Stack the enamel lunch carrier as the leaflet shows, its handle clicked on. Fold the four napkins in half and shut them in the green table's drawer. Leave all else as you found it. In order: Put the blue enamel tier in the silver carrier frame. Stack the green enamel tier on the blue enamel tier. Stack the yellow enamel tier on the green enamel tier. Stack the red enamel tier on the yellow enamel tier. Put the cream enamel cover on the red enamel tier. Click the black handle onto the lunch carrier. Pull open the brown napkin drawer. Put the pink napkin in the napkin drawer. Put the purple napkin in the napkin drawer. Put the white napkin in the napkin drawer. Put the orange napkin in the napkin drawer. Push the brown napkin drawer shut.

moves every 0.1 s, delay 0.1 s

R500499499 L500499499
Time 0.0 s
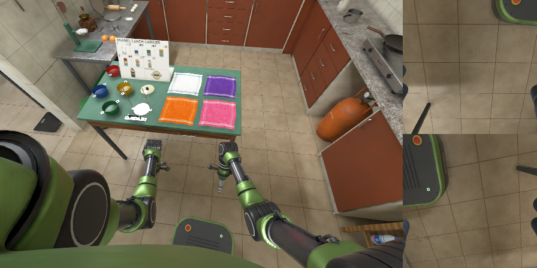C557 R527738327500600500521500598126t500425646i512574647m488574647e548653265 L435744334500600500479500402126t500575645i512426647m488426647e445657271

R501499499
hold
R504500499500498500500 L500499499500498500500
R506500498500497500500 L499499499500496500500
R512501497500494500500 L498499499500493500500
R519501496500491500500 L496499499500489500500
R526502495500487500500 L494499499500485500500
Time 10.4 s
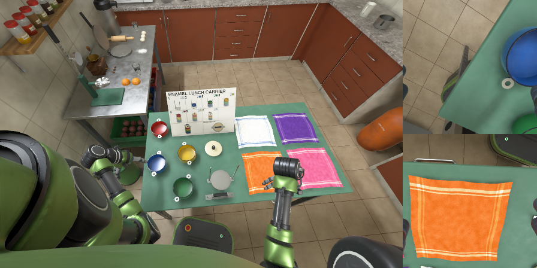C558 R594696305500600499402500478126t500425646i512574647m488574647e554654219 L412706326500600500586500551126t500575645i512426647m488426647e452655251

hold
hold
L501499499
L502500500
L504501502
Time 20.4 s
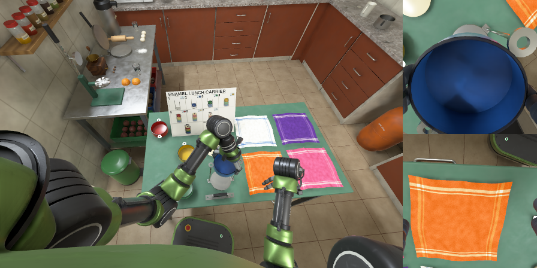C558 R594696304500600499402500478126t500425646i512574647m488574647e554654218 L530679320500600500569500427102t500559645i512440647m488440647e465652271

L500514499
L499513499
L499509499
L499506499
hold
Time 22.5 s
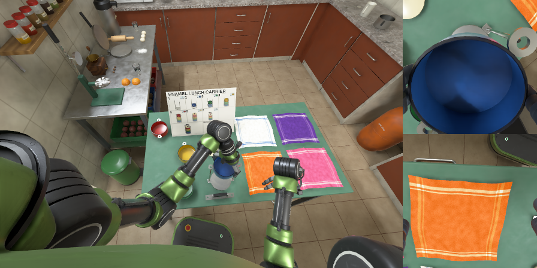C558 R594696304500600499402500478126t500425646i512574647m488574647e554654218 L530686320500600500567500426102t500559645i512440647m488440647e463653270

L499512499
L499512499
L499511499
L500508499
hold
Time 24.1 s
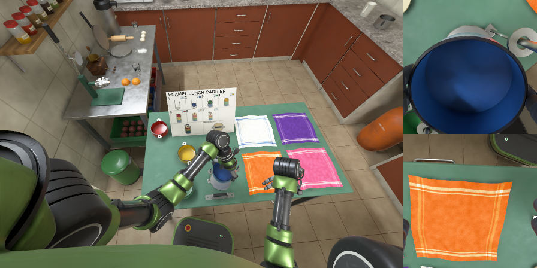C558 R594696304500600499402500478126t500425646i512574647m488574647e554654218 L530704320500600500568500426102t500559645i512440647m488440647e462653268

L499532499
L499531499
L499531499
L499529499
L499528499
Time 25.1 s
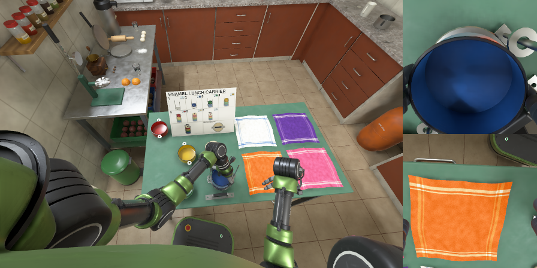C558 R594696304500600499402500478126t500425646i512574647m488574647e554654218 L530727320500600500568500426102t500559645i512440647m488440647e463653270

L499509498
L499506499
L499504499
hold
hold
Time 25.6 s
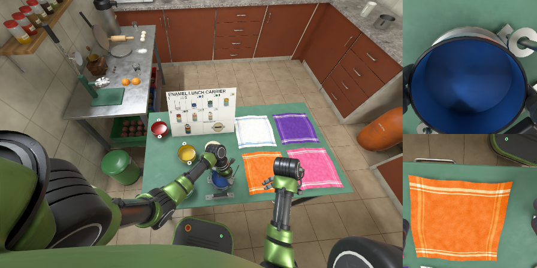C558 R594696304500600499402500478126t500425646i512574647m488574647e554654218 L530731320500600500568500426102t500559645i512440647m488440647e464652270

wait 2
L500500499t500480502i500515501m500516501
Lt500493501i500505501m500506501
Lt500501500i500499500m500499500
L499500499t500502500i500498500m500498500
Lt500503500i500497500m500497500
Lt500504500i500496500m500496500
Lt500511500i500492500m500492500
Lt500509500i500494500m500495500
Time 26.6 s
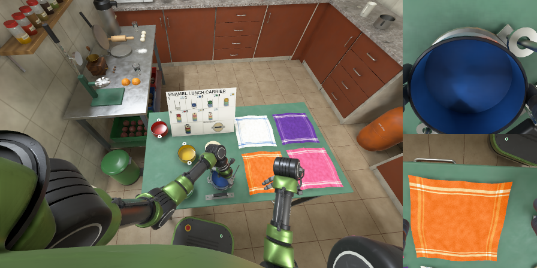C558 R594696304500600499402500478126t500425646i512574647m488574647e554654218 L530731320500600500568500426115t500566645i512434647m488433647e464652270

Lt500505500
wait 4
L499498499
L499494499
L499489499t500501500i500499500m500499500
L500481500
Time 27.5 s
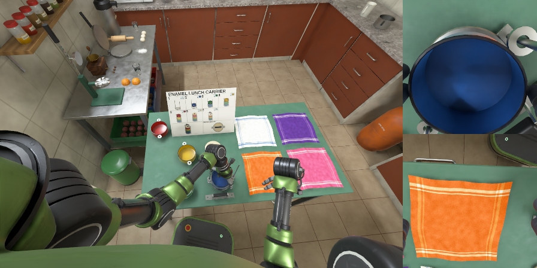C558 R594696304500600499402500478126t500425646i512574647m488574647e554654218 L530729320500600500568500426124t500571645i512430647m488430646e463653270

L500474500t500502500i500499500m500498500
L500466500m500499500
L500460499i500499500m500499500
L499457499t500501500
L499455499t500501500i500498500m500499500
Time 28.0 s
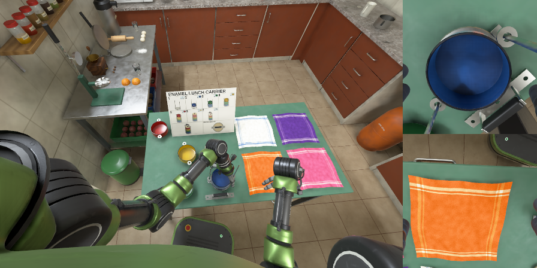C558 R594696304500600499402500478126t500425646i512574647m488574647e554654218 L530716320500600500568500426126t500573645i512428646m488428646e462653268

L499455499i500499500
L499454499t500501500i500499500m500498500
L499454499
L499455499500499500500
L498455499500497500500
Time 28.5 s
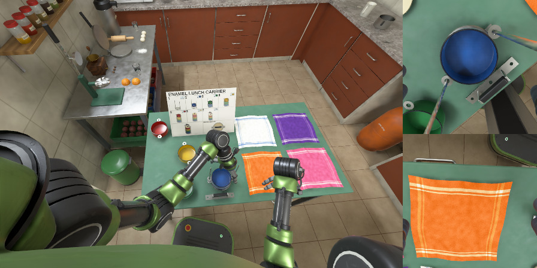C558 R594696304500600499402500478126t500425646i512574647m488574647e554654218 L530697320500600500568500426126t500575645i512426646m488425646e462653268

L495457498500495500500
L490460497500493500500
L484465496500491500500
L475473494500487500500
L466480492500484500500
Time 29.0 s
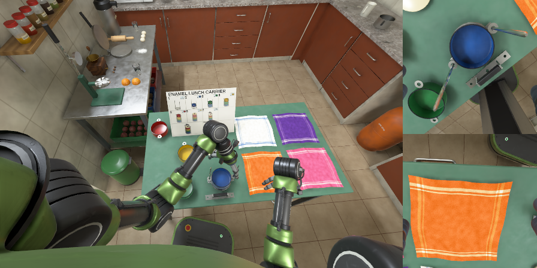C558 R594696304500600499402500478126t500425646i512574647m488574647e554654218 L526681319500600501575500434126t500575645i512426646m488425646e460653267

L457488490499481500500
L452494489499480500500
L451500488500479501500
L452506488500478501500
L454513489500478501500
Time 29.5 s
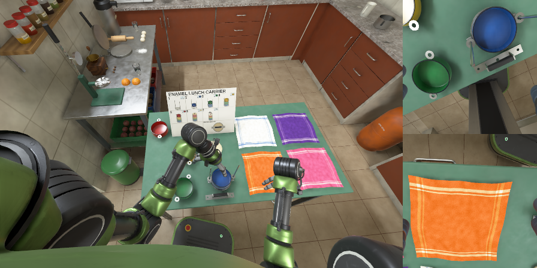C558 R594696304500600499402500478126t500425646i512574647m488574647e554654218 L507679315500600500591500458126t500575645i512426646m488425646e450655254

L456519489500478500500
L459524489500478500500
L460527489501478501500
L462530489501479501500
L463531490501479501500
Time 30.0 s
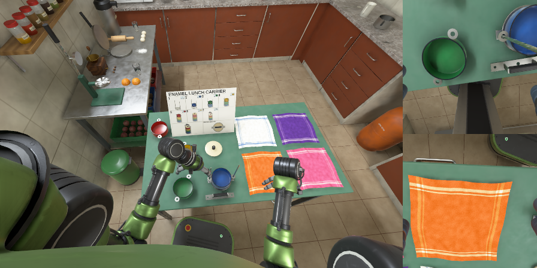C558 R594696304500600499402500478126t500425646i512574647m488574647e554654219 L490689312500600500599500489126t500575645i512426646m488425646e443653235

L466533491500481500500
L471534491500483500500
L478537493500486500500
L484539495501489501500
L490542497501492501500
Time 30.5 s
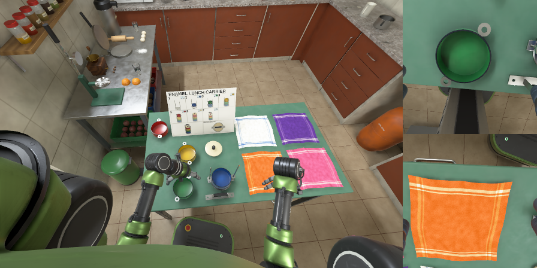C558 R594696305500600500402500478126t500425646i512574647m488574647e555654219 L479703309500600500599500513126t500575645i512426646m488425646e443649223

L494542498501495501500
L496539498500496500500
L498535498500497500500
L499527499
L499519499
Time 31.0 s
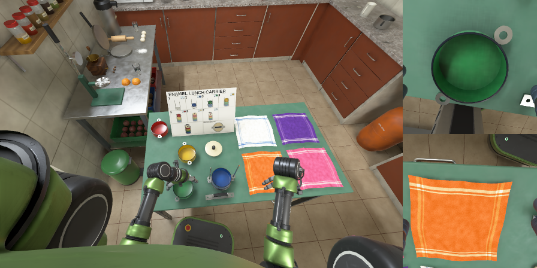C558 R594696305500600499402500478126t500425646i512574647m488574647e554654219 L477719308500600500598500519126t500575645i512426646m488425646e444649222

L499510499501499500500
L499505499
hold
hold
hold
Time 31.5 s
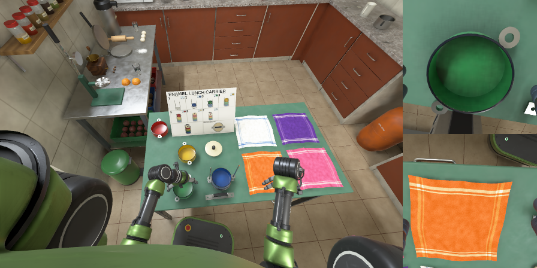C558 R594696304500600499402500478126t500425646i512574647m488574647e554654219 L477722308500600500598500520126t500575645i512426646m488425646e444649222

L500501500
L500503500
L500507500
L501511500t500499500i500501500m500502500
L501515500
L501518500t500498500
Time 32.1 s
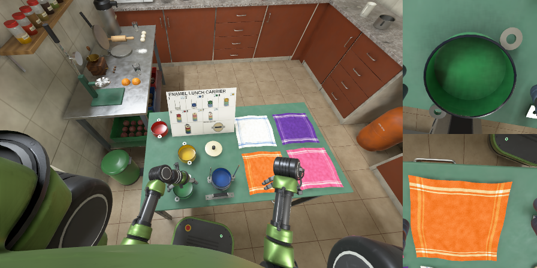C558 R594696304500600499402500478126t500425646i512574647m488574647e554654219 L477725309500600500598500520126t500574645i512427646m488427646e444649223

L500518500t500493503i500505502m500505502
L500516499t500499500i500501500m500501500
L499512499i500501500m500501500
L500508499t500502499
hold
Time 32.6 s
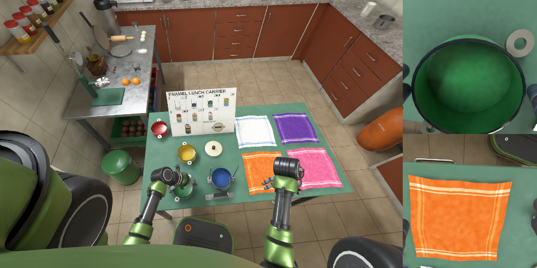C558 R594696304500600499402500478126t500425646i512574647m488574647e554654219 L477732309500600500598500520126t500572646i512429647m488429647e444650224

hold
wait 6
Lt500492500i500508500m500508500
Lt500488500i500512500m500512500
Lt500489500i500511500m500511500
Lt500495500i500501500m500501500
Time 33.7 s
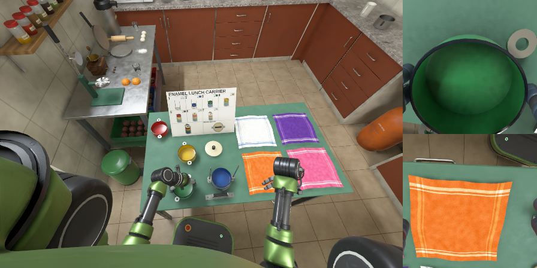C558 R594696304500600499402500478126t500425646i512574647m488574647e554654219 L477732309500600500598500520106t500562646i512439647m488439647e444650224

Lt500495501i500502501m500504501
Lt500485502i500510502m500512502
Lt500476502i500519502m500521502
Li500519502m500521502
L500500500t500475500i500521501m500524501
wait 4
L500497499
L500493499
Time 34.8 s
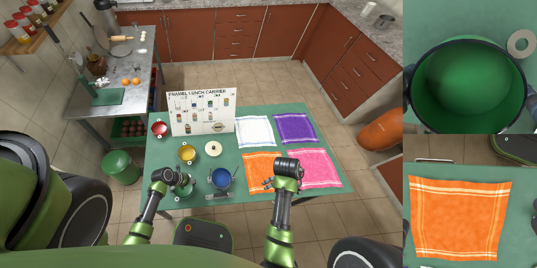C558 R594696304500600499402500478126t500425646i512574647m488574647e554654219 L477732309500600500598500520102t500559646i512441647m488439647e444650225

L500485499
L500477499500501500500
L500468499500502500500
L501462500500503500500
L502456501500505500500
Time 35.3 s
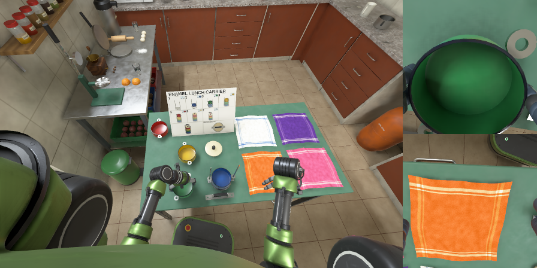C558 R594696304500600499402500478126t500425646i512574647m488574647e555654219 L477723309500600500598500518102t500559646i512441647m488439647e444649222

L504452502500507500500
L506448503499509500500
L507445503499510500500
L507444504499510500500
L507444503500510500500
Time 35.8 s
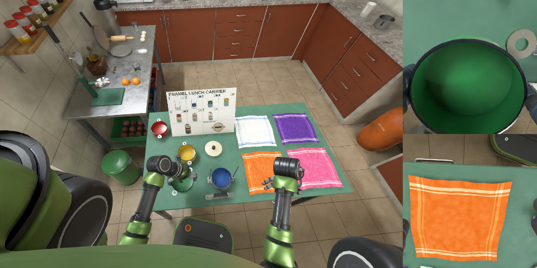C558 R594696305500600499402500478126t500425646i512574647m488574647e554654219 L480701310500600500600500506102t500559646i512441647m488439647e443650225

L508445504500511500500
L510446503500511500500
L516451504500513500500
L523458506499514500500
L533468508499517500500
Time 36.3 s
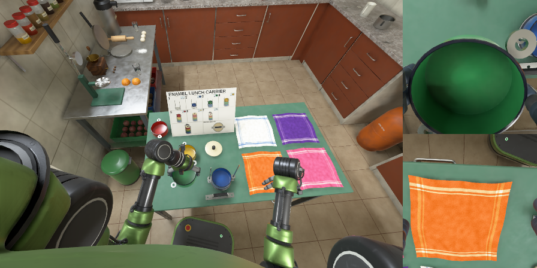C558 R594696304500600499402500478126t500425646i512574647m488574647e554654219 L485680312500600501599500489102t500559646i512441647m488439647e444653236

L542476510499519500500
L548483510500521500500
L550486510500521499500
L549490509500519499500
L547493508500517499500
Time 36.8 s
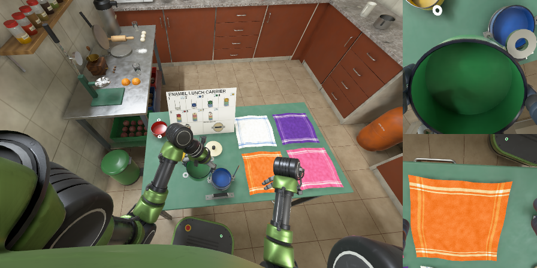C558 R594696304500600499402500478126t500425646i512574647m488574647e554654219 L504673316500600500592500461102t500559646i512441647m488439647e450655255

L544497507500514500500
L542499506500513500500
L540500506500512499500
L538501506500512499500
L534502506500511499500
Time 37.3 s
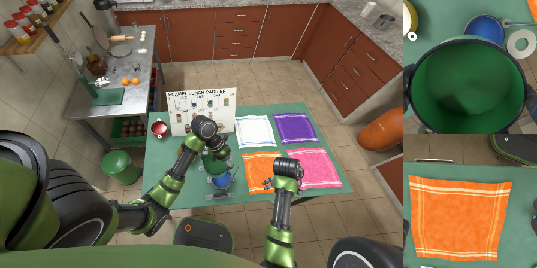C558 R594696304500600499402500478126t500425646i512574647m488574647e554654218 L522672319500600500583500444102t500559646i512441647m488439647e460654267

L529504504500511500500
L521507502500511499500
L513510501500511499500
L506512500500511499500
L502513499500510500500
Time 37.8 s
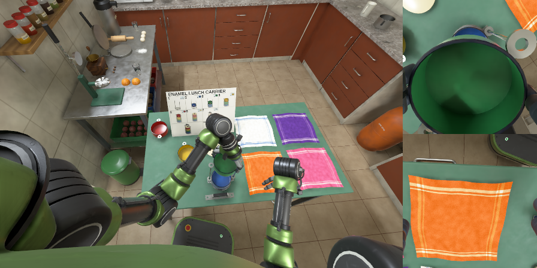C558 R594696304500600499402500478126t500425646i512574647m488574647e554654218 L530676321500600500573500432102t500559646i512441647m488439647e465652272

L500515499500508500500
L500517499500506500500
L499517499500504500500
L499516499
L499512499
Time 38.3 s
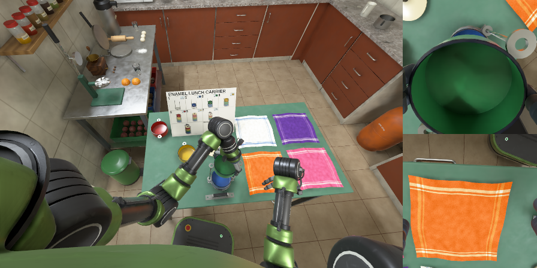C558 R594696304500600499402500478126t500425646i512574647m488574647e554654218 L531683321500600500567500425102t500559646i512441647m488439647e465652271

L499508499
hold
hold
hold
L499499499500501500500
hold
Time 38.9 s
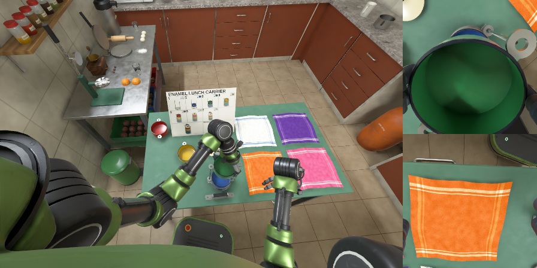C558 R594696304500600499402500478126t500425646i512574647m488574647e554654218 L531685321500600500567500425102t500559646i512441647m488439647e464652271

hold
hold
L500500499
L500501499
L500503499
L499506499
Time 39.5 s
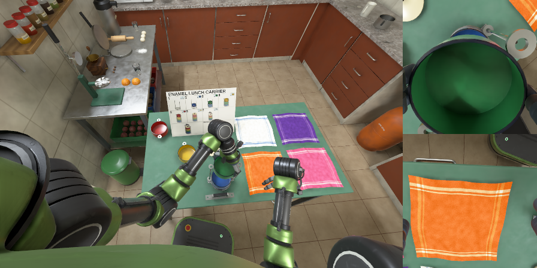C558 R594696304500600499402500478126t500425646i512574647m488574647e554654218 L531685321500600500566500425102t500559646i512441647m488439647e465652271

L499509499
L499511499
L499514500
L499518499
L499523499
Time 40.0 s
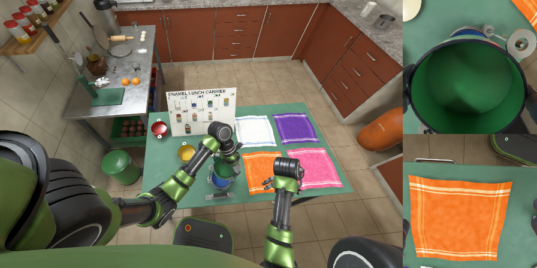C558 R594696304500600499402500478126t500425646i512574647m488574647e554654218 L531690321500600500566500425102t500559646i512441647m488439647e464652270

L499527499
L499530499
L499531499
L499532499
L499532499
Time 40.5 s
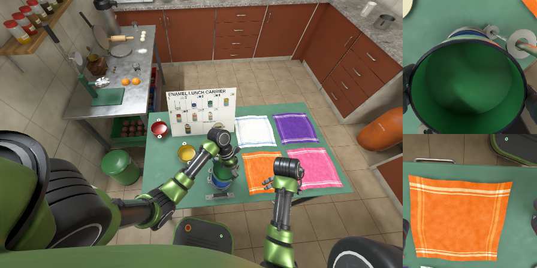C558 R594696304500600499402500478126t500425646i512574647m488574647e554654218 L531702321500600499566500425102t500559646i512441647m488439647e463653269

L499531499
L499528499
L499524499
L500519499
L500514499
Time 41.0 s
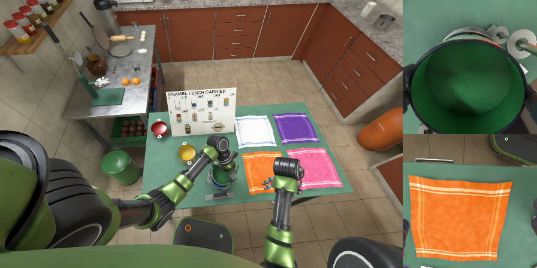C558 R594696304500600499402500478126t500425646i512574647m488574647e554654218 L531714321500600500566500425102t500559646i512441647m488439647e463653269

L500511499
L499509499
L499509499t500475501i500519501
L499506500
hold
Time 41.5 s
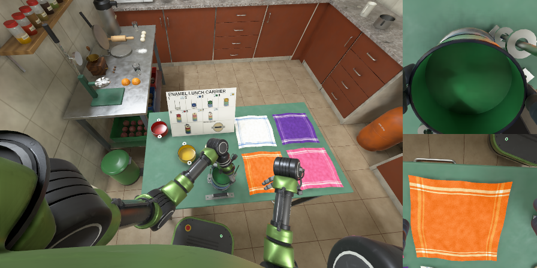C558 R594696304500600499402500478126t500425646i512574647m488574647e554654218 L531719321500600500566500425102t500559646i512440647m488439647e463653269

L499501499
hold
hold
hold
hold
hold
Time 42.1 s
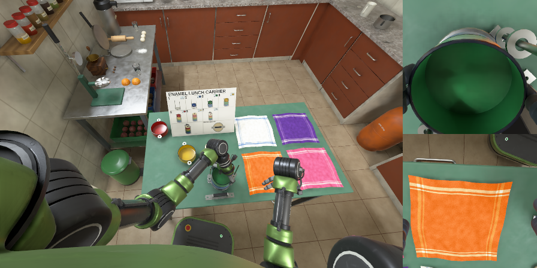C558 R594696304500600499402500478126t500425646i512574647m488574647e554654218 L531720321500600500566500425102t500559646i512440647m488439647e463653269

hold
L499500499
Lt500481501i500514501m500518501
L499501499t500494501i500505501m500506501
Lt500501500i500499500m500499500
Lt500502500i500498500m500498500
Lt500503500i500497500m500497500
Lt500504500i500496500m500496500
Lt500511500i500492500m500492500
Lt500509500i500495500m500495500
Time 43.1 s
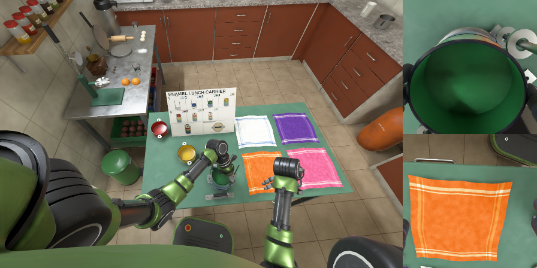C558 R594696304500600499402500478126t500425646i512574647m488574647e554654218 L531721321500600500566500425115t500566646i512434647m488432646e463653269

Li500497500
Lt500501500
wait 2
L500498499
L500497499
L499494499
L499489499t500501500i500498500m500499500
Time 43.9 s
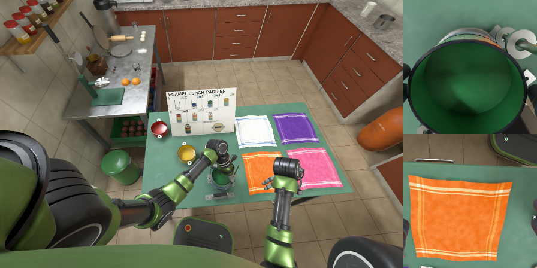C558 R594696304500600499402500478126t500425646i512574647m488574647e554654218 L531720321500600500566500425124t500571645i512431647m488430646e463653269

L499481499
L499472499t500502500i500498500m500498500
L499464499i500499500
L499458499t500502500i500498500m500498500
L499455499500499500500
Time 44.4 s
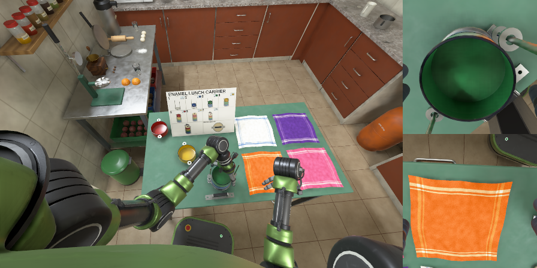C558 R594696304500600499402500478126t500425646i512574647m488574647e554654218 L531710320500600500566500425126t500574645i512428647m488428646e462653268

L499453500t500501500
L499453500500498500500
L498453500500496500500
L496456500500494500500
L493459502500491500500
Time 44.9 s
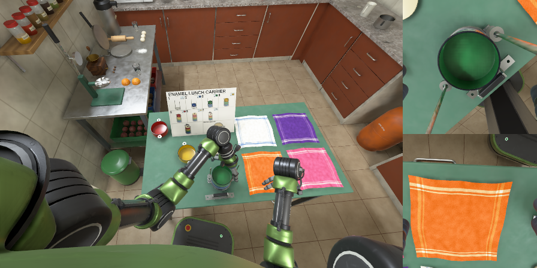C558 R594696304500600499402500478126t500425646i512574647m488574647e554654218 L530691321500600500568500427126t500575645i512426647m488426646e463653269

L488467505500488500500
L483474507500485500500
L478483510500482500500
L475489513500480500500
L472494515500478501500
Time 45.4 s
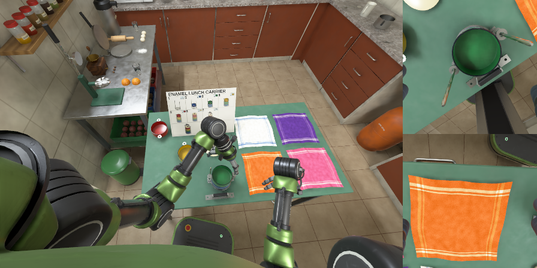C558 R594696304500600499402500478126t500425646i512574647m488574647e554654218 L525679324500600500581500442126t500575645i512426647m488426646e461653269

L470497516500477501500
L470498516500477500500
L470498516500477500500
L470499516500477500500
L471501517500477500500
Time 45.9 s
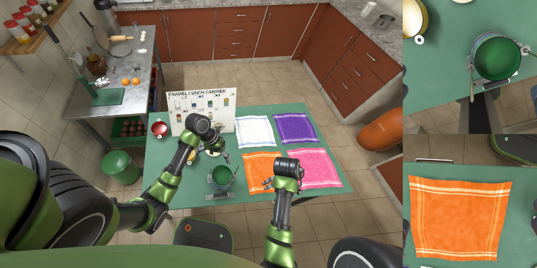C558 R594696304500600499402500478126t500425646i512574647m488574647e554654218 L513678331500600500596500471126t500575645i512426647m488426646e456654266

L472506518501477500500
L474511518501477500500
L475516519501477501500
L476519520500477501500
L477522521500477501500
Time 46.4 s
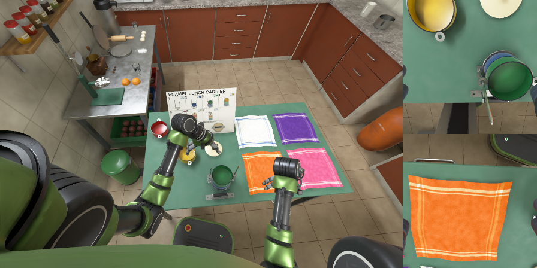C558 R594696304500600499402500478126t500425646i512574647m488574647e554654218 L502682339500600500600500504126t500575645i512426647m488426646e453655262

L477523521501477500500
L478523521501477500500
L477523521501477500500
L477523521501477500500
L477524520501477500500
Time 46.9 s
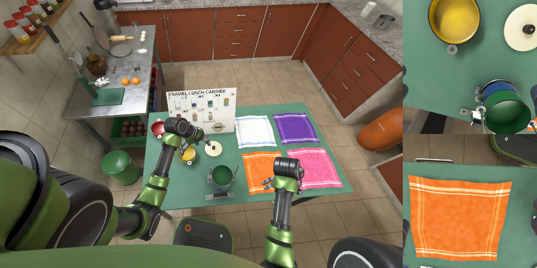C558 R594696304500600499402500478126t500425646i512574647m488574647e554654218 L492691348500600500593500537126t500575645i512426647m488426646e452655261

L478524520501478500500
L480525519500479500500
L482528517500480501500
L485532514500482501500
L488537510501484501500
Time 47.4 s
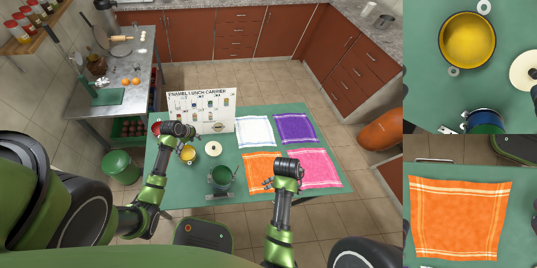C558 R594696304500600499402500478126t500425646i512574647m488574647e554654218 L484702357500600499577501564126t500575645i512426647m488426646e452655262

L490539507501486500500
L493538504501488500500
L494535503501490500500
L497527502501493500500
L498519501501495500500
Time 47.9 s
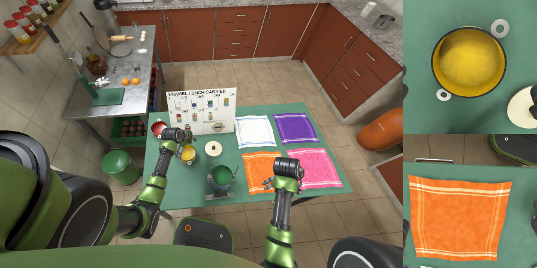C558 R594696304500600499402500478126t500425646i512574647m488574647e554654218 L481718359500600499564500577126t500575645i512426647m488426646e452655262

L499511500
hold
L499502499500499500500
hold
hold
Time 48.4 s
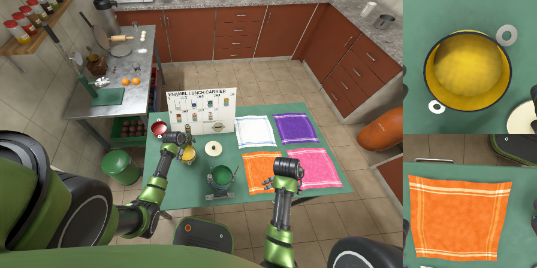C558 R594696304500600499402500478126t500425646i512574647m488574647e554654218 L480722360500600500561500579126t500575645i512426647m488426646e452655262

hold
hold
hold
L501499499
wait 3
L499500499
L499502499
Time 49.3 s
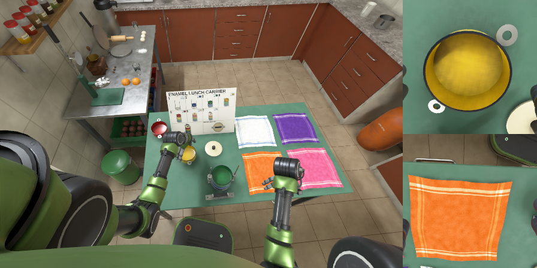C558 R594696304500600499402500478126t500425646i512574647m488574647e554654218 L480722360500600500561500579126t500575645i512426647m488426646e452655262

L498507499
L498511499t500499500m500501500
L498515499i500501500
L499517499t500498500i500503500m500502500
L499518499t500493503i500505502m500505502
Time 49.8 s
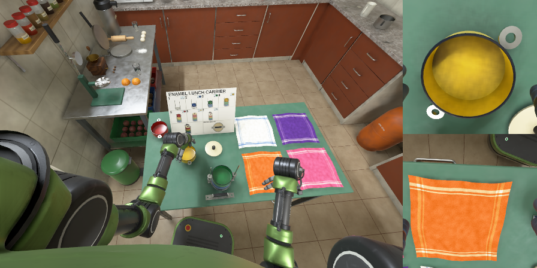C558 R594696304500600499402500478126t500425646i512574647m488574647e554654218 L480726360500600500561500579126t500574645i512427647m488427646e452655263

L499516499t500499500i500501500m500501500
L500512499
L500507499
L500504499
hold
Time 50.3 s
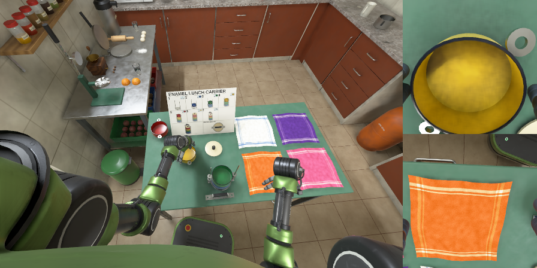C558 R594696304500600499402500478126t500425646i512574647m488574647e554654218 L480732360500600500561500579126t500572646i512429647m488429647e452654264

hold
hold
Lt500496500i500503500m500504500
Lt500488500i500511500m500512500
Lt500488500m500512500
Lt500489500i500510500m500511500
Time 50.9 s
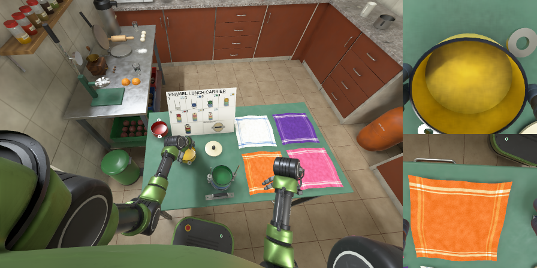C558 R594696304500600499402500478126t500425646i512574647m488574647e554654218 L480732360500600500561500579108t500563646i512438647m488438647e452654264

Lt500501500i500503499m500499500
Lt500496501i500501500m500504501
Lt500485502i500508502m500512502
Lt500474501i500516502m500520502
Lt500472500i500520502m500523501
Li500521501m500524501
Li500522501m500525501
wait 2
L500496499
L500493499500501500500
